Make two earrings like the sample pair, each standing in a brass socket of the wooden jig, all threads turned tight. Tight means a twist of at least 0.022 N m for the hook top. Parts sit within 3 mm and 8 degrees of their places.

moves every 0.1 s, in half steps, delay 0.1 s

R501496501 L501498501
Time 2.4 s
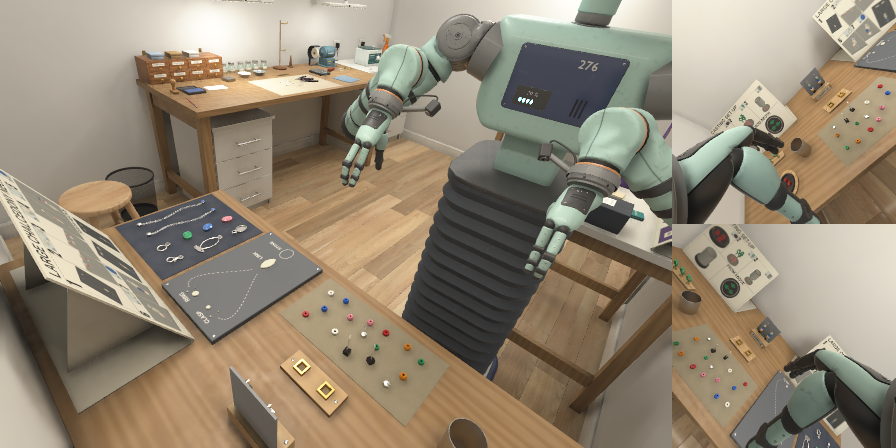C534 R522572399500600500439500421081t513490603i518589604m503590605e523574475 L589578354500600500561500579080t513510603i518411604m503411605e665566345

R501502501e482486510 L501502501e501494490
R503518500e451468527 L501516501e504486473
R501534501e435462532 L501534501e505488463
R499546501e441466529 L500546500e502496463
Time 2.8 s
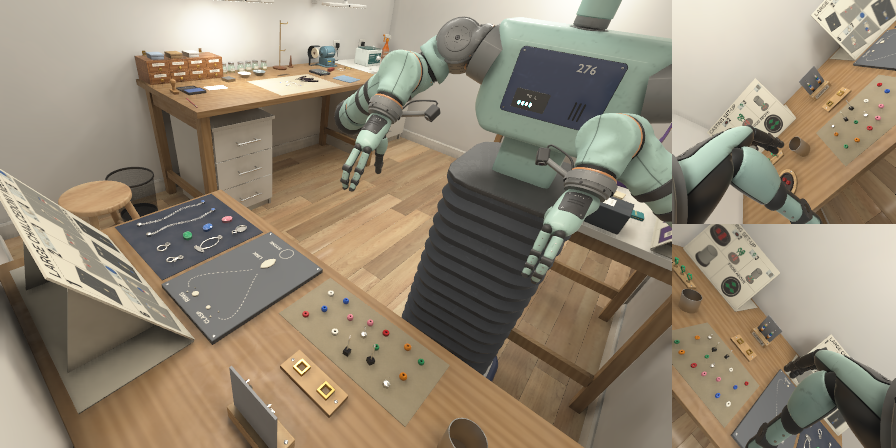C534 R522577399500600500439500421081t513490603i518589604m503590605e515569479 L589583355500600500561500579080t513510603i518411604m503411605e666564340

R500550500e451470525 L501550499e502498466
R501542501e461476515 L503542500e500500472
R503534503e466480509 L504534501e495498473
R503526503e469478503 L503528503e491492472
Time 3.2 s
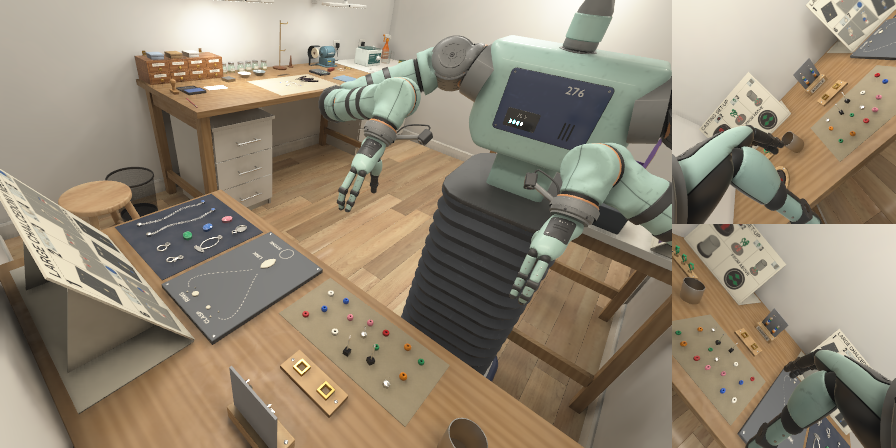C534 R522588399500600500439500421081t513490603i518589604m503590605e506564483 L589593354500600500561500579080t513510603i518411604m503410605e666564334

R503512503e472470500 L503514503e488480472
Re483470500 Le493474482
hold
L503494503
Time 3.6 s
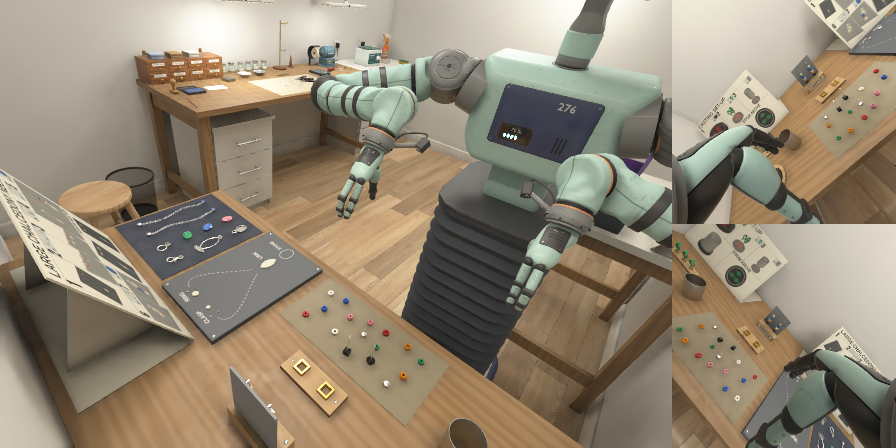C534 R522590399500600500439500421081t513490603i518589604m503590605e502559483 L589595354500600500561500579080t513510603i518411604m503410605e665561330

hold
hold
B501498500
B505492498
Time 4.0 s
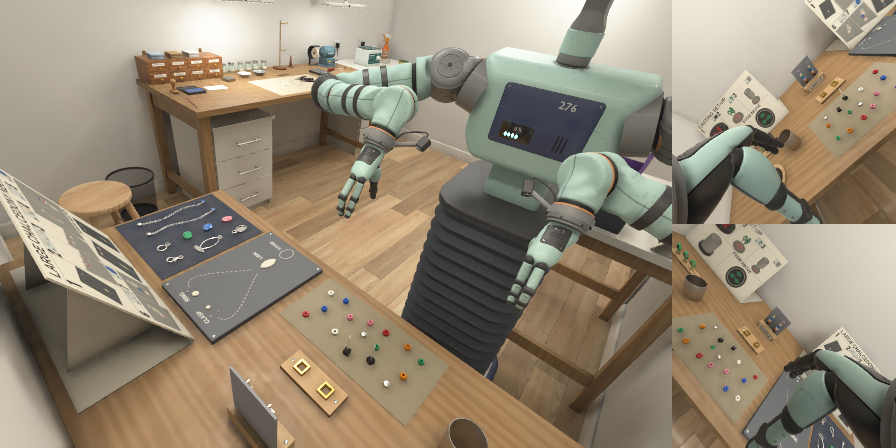C534 R522590400500600500439500421081t513490603i518589604m503590605e501558483 L589595354500600500561500579080t513510603i518411604m503411605e664560330

B510483497
B515474495
B520466494
B524459493
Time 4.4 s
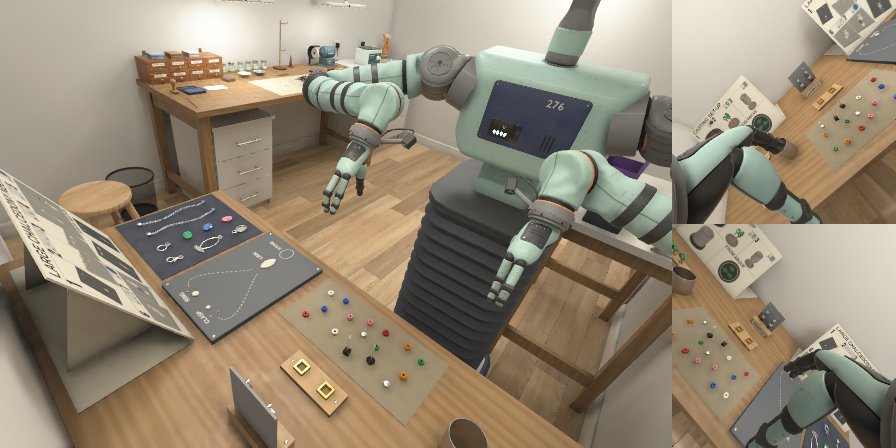C534 R509589402500600500438500422081t513490603i518589604m503590605e490559487 L576595356500600500562500578080t513510603i518411604m503411605e650560331

B528452491
B530448490
B532445490
B533444490
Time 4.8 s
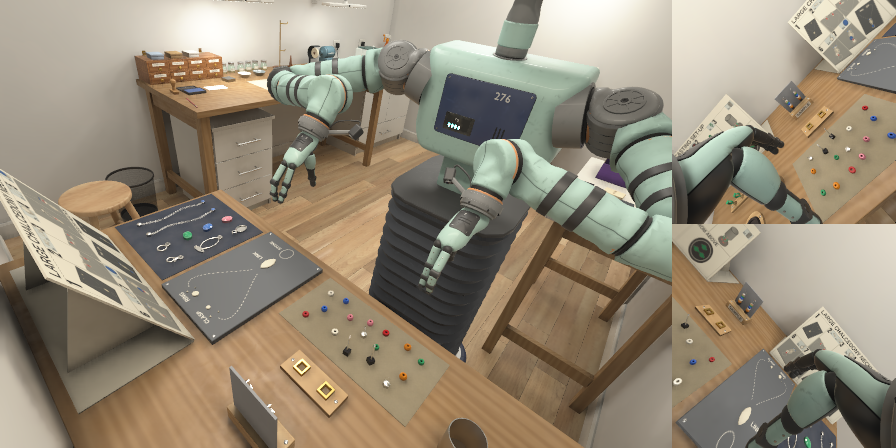C534 R485590408500600500436500424081t513490603i518589604m503590605e472559492 L551595361500600500564500576080t513510603i518411604m503411605e629560333

B533443489
B532444490
B531447491
B528451491
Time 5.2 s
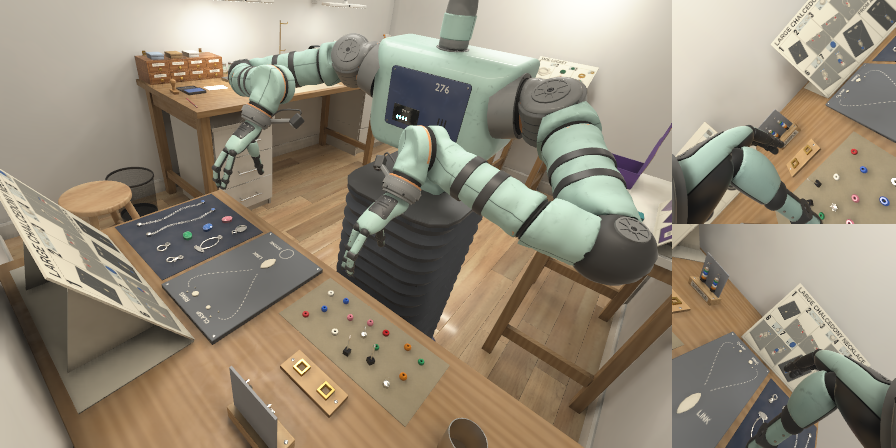C534 R455590417500600500433500426081t513490603i518589604m503590605e445559501 L519595368500600500567500574080t513510603i518411604m503411605e597560337

B525457492
B521464493
B517471494
B512480496
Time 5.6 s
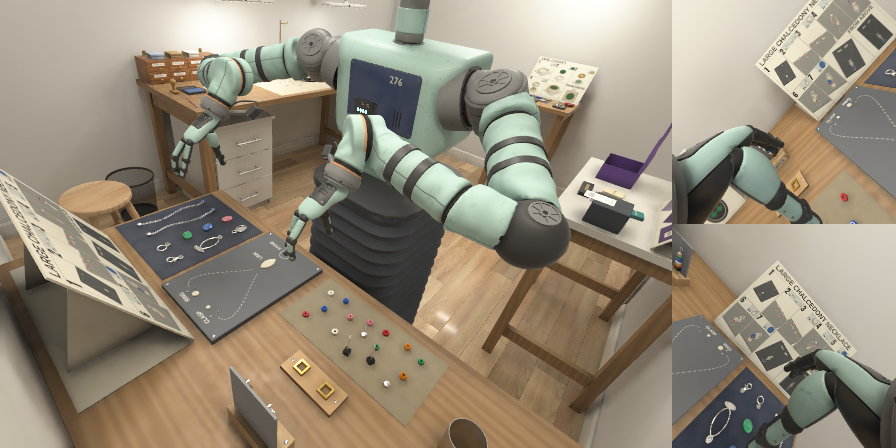C534 R432590425500600500431500427081t513490603i518589604m503590605e421558510 L495595374500600500569500573080t513510603i518411604m503411605e569560342

B507489498
hold
hold
hold
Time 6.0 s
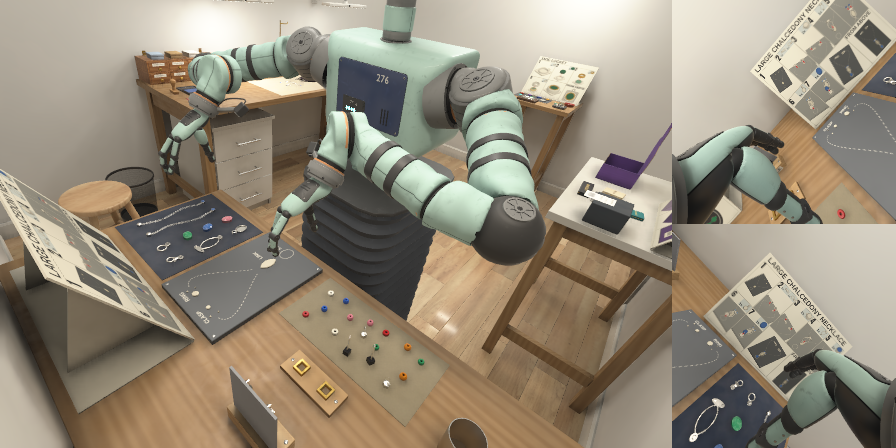C534 R430590426500600500431500427081t513490603i518589604m503590605e417558511 L492595374500600500569500572080t513510603i518411604m503411605e565560342

hold
hold
hold
Li499500500m500504500
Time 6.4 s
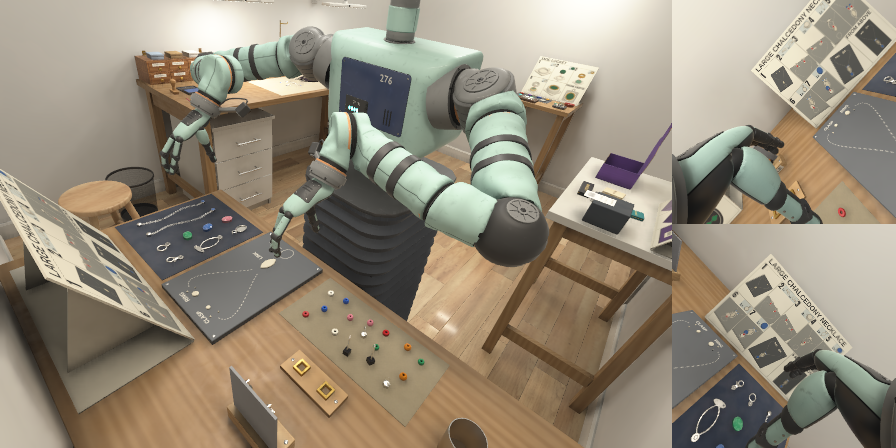C534 R429590426500600500431500428081t513490603i518589604m503590605e418559511 L492595374500600500569500572080t513510603i518411604m503411605e564560342

Li498500500m500524497
Li496500500m501545480
Li496500500m501546466
Lm501529462
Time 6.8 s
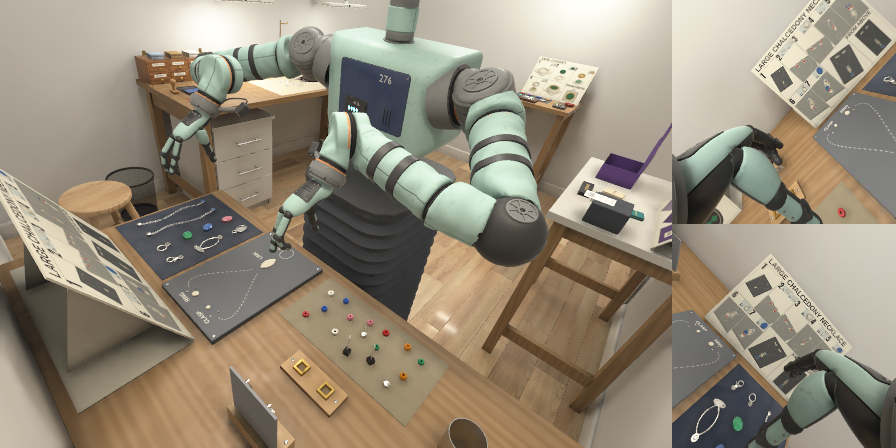C534 R430590426500600500431500428081t513490603i518589604m503590605e418559511 L492595374500600500569500572069t513510603i515411604m505445596e564560342

Lm500509477
Lm501502489
Lm501501496
L503498500t500498501i500502501
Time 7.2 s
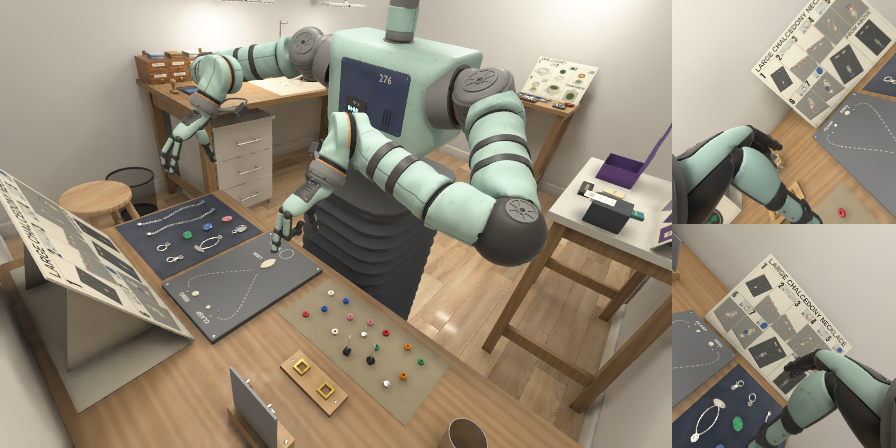C534 R429590426500600500431500428081t513490603i518589604m503590605e418559511 L492595374500600500569500572060t513511603i513412604m505463565e565560342

L511506494t500493501i500507499
L521516484t500490498i500512494m500500499
L536530471500498500500t500488494i500512490
L550544460i500511488
